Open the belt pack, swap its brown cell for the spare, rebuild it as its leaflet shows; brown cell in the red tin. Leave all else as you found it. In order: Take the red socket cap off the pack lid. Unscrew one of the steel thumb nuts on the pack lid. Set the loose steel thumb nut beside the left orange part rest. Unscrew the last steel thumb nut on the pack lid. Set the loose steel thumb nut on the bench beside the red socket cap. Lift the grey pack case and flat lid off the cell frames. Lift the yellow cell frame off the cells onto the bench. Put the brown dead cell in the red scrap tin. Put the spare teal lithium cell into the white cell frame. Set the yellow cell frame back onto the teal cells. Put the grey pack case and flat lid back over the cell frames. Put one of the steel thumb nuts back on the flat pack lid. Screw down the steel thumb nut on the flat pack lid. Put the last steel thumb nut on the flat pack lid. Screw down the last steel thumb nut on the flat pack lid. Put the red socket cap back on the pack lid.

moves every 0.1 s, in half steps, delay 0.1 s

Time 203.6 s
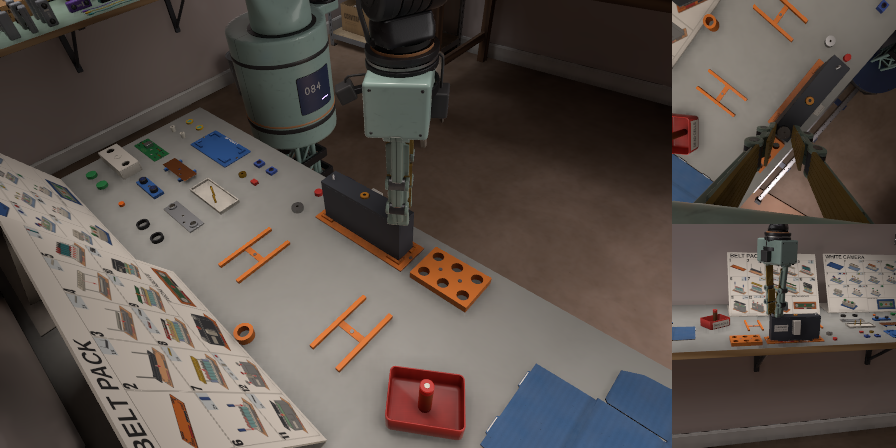C545 R514623375500600500507500600031e488453452

R500500500500422500500
R500500500500422500500
R500500500500420500500
R500500500500420500500
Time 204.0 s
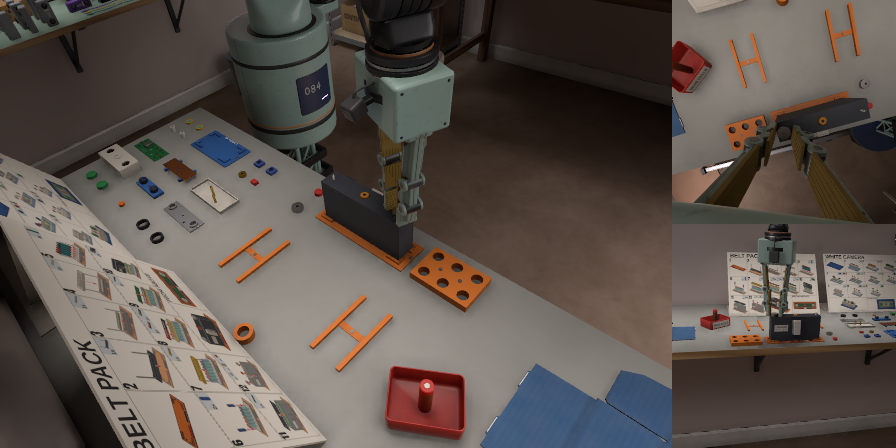C545 R515623375500600500448500586031e488453452

R500500500500422500500
R500500500500422500500
R500500500500422500500
R500500500500420500500
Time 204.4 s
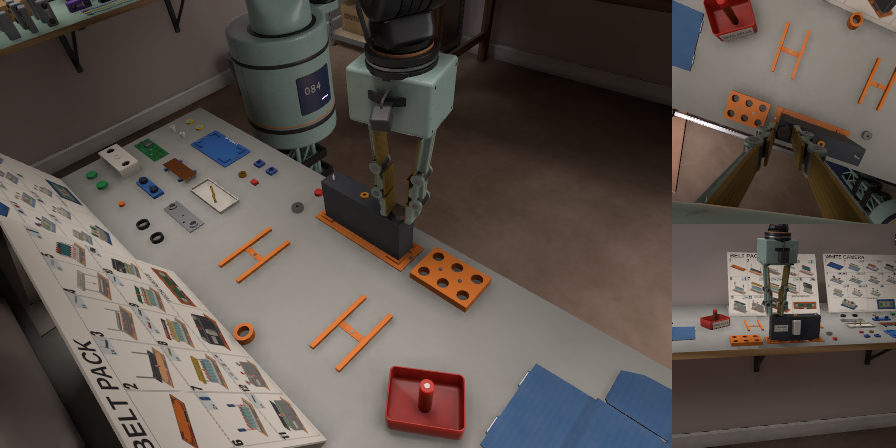C545 R515623375500600500408500540031e488453452

R500500500500420500500
R500500500500422500500
R500500500500422500500
R500500500500420500500
